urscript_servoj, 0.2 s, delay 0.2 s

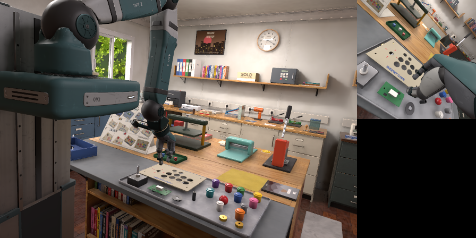R joints -75 56 131 -45 0, 147 398 137, 0 0 -100, 25 97 0, 15, tips 15 25 124, 15 68 126, 6 43 75. Torso joints 860. Base. Camera 470 -425 452, -32 93 -16, 94 34 9
servoj([-1.3171, 0.9811, 2.2928, -0.7775, 0.0032])
rq_move(214)
set_thumb([0.015, 0.025, 0.124])
set_index([0.015, 0.068, 0.126])
set_middle([0.006, 0.043, 0.075])
set_torso([0.860])
set_base([0.000, 0.000, 0.0000])

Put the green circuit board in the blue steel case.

servoj([-1.3274, 1.1923, 2.1758, -0.8712, 0.0039])
rq_move(212)
set_thumb([0.015, 0.024, 0.124])
set_base([0.000, 0.000, -0.0002])
